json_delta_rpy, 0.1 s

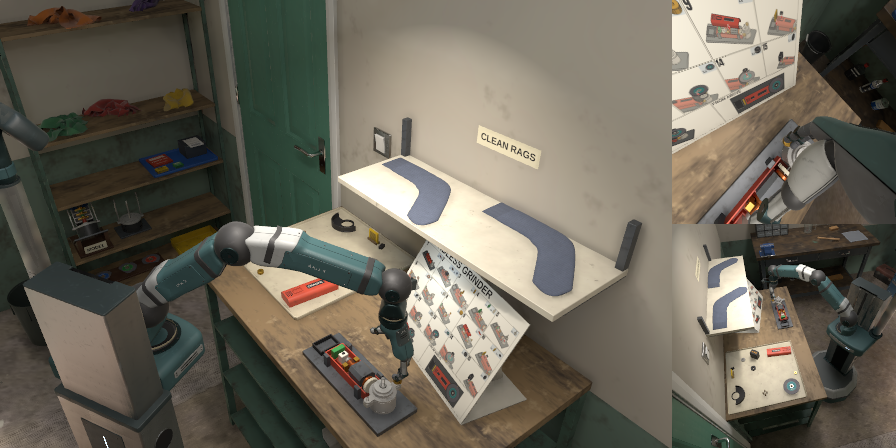R 245 -572 129, 28 54 -80, -37 -71 -60, 96, tips 15 -12 123, 22 106 124, 4 107 125. Base. Camera -700 -923 1139, 75 38 -54, 44 -90 -2

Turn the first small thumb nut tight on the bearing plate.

{"arm": {"position": {"x": -9.3, "y": 1.4, "z": 0.3}, "rotation": {"roll": 0.0, "pitch": 0.0, "yaw": 11.3}}}
